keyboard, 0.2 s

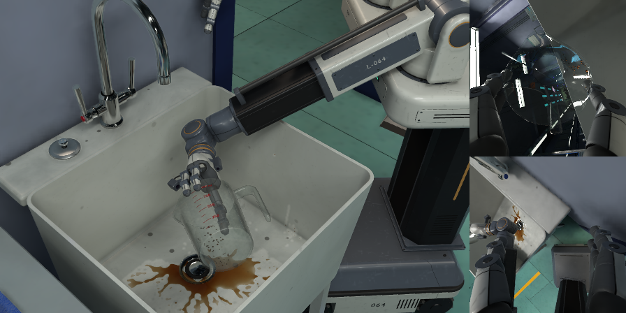R -39 679 1235, -29 92 -27, -3 28 96, 126, tips 0 -75 146, 12 74 147, -12 74 147. L -22 824 756, 12 -10 -99, 50 87 -3, 110, tips 0 65 145, 12 -62 146, -12 -62 146. Camera 1140, 2 67 74, 100 -4 0

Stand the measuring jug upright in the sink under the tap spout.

L> f33 i7 q1 j3 x15
